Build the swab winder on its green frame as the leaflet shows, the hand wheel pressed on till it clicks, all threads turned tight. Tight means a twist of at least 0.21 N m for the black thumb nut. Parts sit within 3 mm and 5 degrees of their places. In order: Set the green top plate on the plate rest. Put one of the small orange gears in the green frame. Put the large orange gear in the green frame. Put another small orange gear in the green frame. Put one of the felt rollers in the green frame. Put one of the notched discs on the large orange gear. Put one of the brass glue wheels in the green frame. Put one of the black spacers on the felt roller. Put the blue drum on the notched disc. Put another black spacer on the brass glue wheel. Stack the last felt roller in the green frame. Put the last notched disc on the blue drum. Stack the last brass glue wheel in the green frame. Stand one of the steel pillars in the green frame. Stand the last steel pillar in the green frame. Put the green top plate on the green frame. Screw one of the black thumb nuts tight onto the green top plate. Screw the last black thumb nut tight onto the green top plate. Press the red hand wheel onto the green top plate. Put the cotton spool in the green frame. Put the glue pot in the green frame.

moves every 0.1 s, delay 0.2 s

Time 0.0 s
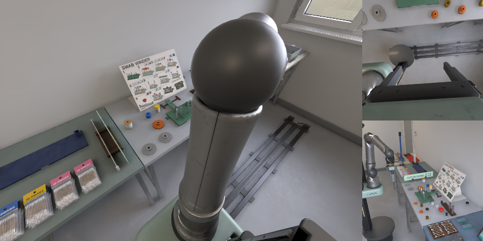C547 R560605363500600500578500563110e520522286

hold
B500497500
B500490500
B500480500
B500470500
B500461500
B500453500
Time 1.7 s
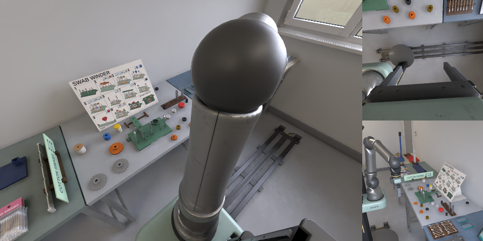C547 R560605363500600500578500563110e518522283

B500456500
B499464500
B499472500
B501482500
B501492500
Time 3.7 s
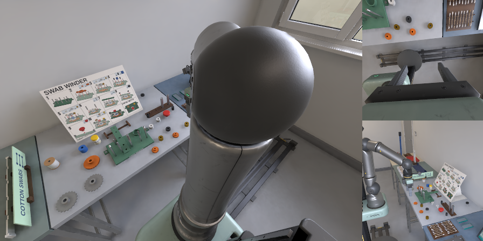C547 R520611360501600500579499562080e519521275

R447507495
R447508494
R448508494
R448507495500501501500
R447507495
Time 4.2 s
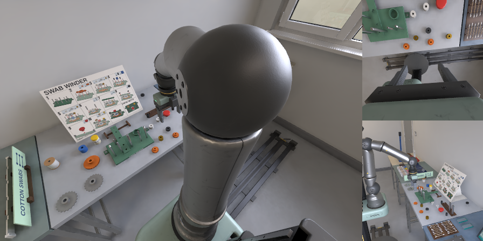C547 R491615357500600500579500561080e516521276

R447508495
R448508495500501500500
R448507495
R448507495
R449507495
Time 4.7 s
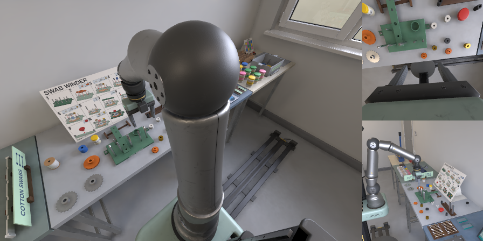C547 R462619354501600500581499559080e508522284

R453507495
R464505496500501501500
R476503498
R488502499
hold
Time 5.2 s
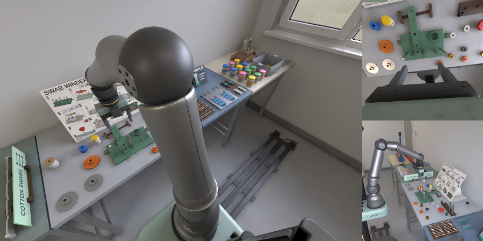C547 R438622352500600500581500558080e497526293

hold
hold
hold
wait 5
R496508504
R491517508500499500472
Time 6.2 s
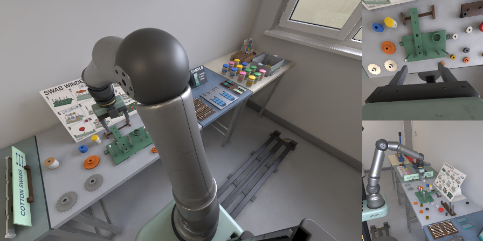C547 R436623352500600500581500558080e495526294

R485528514
R480536517500499500500
R477542519500499500500
R478543519500499500500
R480543517
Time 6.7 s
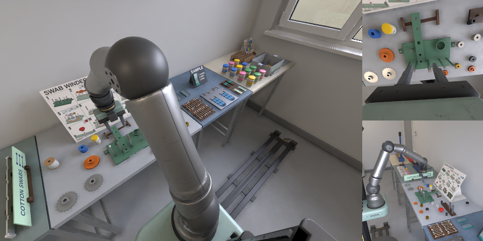C547 R429636358500600500580500560052e487531302

R483541514501499500500
R489532509
R495521505
R499511502
hold
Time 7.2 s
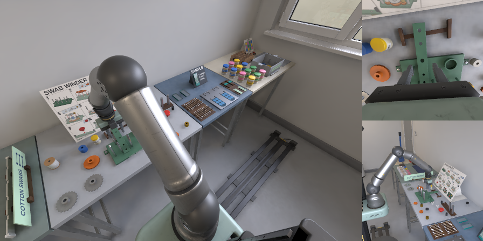C547 R420657366501600500579499561052e474544316

hold
hold
hold
R500506500500500500496
R500513500
R500518500
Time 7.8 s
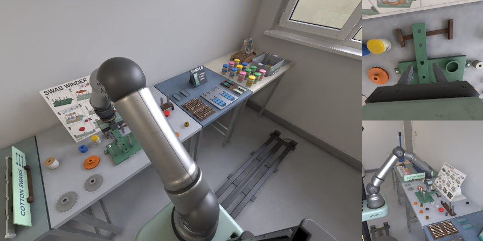C547 R420659366500600500579499561052e473545317

R500519499
R500513499
R499506500
hold
hold
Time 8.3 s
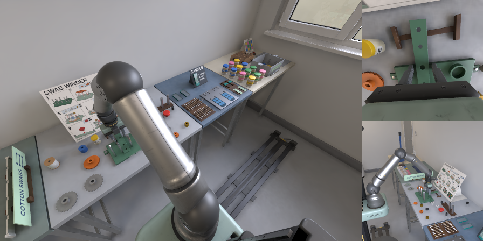C547 R420667366500600500579499561048e470548319

hold
R500500500500500500478
hold
hold
hold
hold
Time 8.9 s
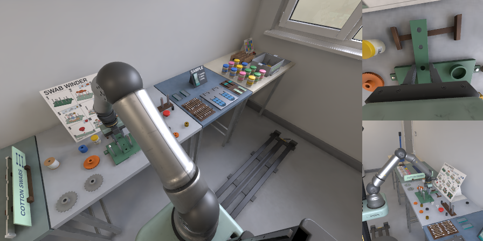C547 R420667366500600500579499561034e470549319

hold
R502490501500500500490
R504478502
R503464502
R500455501
R500450501499499500500
R500451501499497500500
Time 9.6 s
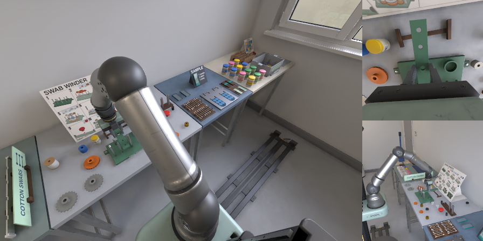C547 R421656366500600500579499561033e473545317

R499461503500493500500
R497475505500487500500
R497492509500481500500
R497504511500477500500
R496511510500475500500
